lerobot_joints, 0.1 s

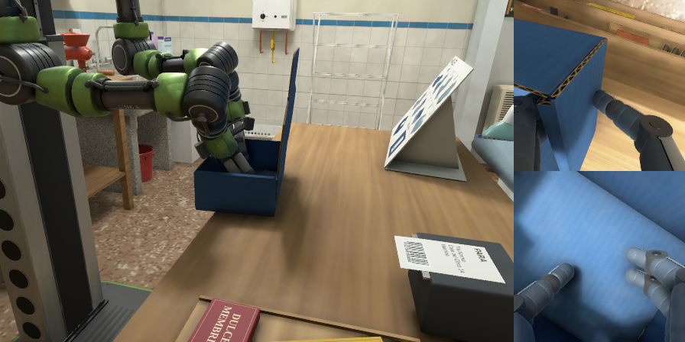R joints -4 3 90 42 -99 45, 506 -82 883, 35 25 -90, 70 -72 7, 50, tips 0 -34 146, 12 33 147, -12 33 147. L joints -26 -3 101 -27 -100 -54, 462 73 891, 30 -25 -92, -11 95 -29, 5, tips 0 1 144, 12 -20 144, -12 -22 146. Torso joints 740. Base. Camera 715 -779 1206, -23 90 -37, 97 25 3
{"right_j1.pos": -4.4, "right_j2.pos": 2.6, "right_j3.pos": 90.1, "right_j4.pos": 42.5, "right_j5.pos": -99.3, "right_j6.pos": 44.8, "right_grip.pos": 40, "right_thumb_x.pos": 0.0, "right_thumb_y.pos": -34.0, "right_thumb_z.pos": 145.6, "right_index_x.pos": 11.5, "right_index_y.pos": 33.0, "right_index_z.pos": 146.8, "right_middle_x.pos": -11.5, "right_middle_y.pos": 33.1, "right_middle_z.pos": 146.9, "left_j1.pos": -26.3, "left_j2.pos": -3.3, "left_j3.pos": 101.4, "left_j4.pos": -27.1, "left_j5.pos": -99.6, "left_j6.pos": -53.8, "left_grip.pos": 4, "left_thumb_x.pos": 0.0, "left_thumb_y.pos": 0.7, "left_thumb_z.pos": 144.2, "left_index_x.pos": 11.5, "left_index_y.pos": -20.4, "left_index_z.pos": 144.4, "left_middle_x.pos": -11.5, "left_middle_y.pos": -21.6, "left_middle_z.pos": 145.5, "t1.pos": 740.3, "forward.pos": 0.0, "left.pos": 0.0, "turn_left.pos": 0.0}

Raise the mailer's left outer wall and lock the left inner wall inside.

{"right_j1.pos": -4.6, "right_j2.pos": 2.8, "right_j3.pos": 89.3, "right_j4.pos": 42.5, "right_j5.pos": -98.8, "right_j6.pos": 44.9, "right_grip.pos": 49, "right_thumb_x.pos": 0.0, "right_thumb_y.pos": -41.9, "right_thumb_z.pos": 146.4, "right_index_x.pos": 11.5, "right_index_y.pos": 32.6, "right_index_z.pos": 147.1, "right_middle_x.pos": -11.5, "right_middle_y.pos": 40.4, "right_middle_z.pos": 149.1, "left_j1.pos": -29.2, "left_j2.pos": -1.1, "left_j3.pos": 99.0, "left_j4.pos": -31.2, "left_j5.pos": -102.7, "left_j6.pos": -52.9, "left_grip.pos": 0, "left_thumb_x.pos": 0.0, "left_thumb_y.pos": -21.1, "left_thumb_z.pos": 130.7, "left_index_x.pos": 11.5, "left_index_y.pos": -13.1, "left_index_z.pos": 142.3, "left_middle_x.pos": -11.5, "left_middle_y.pos": -8.2, "left_middle_z.pos": 140.5, "t1.pos": 739.3, "forward.pos": 0.0, "left.pos": -0.1, "turn_left.pos": 0.0}
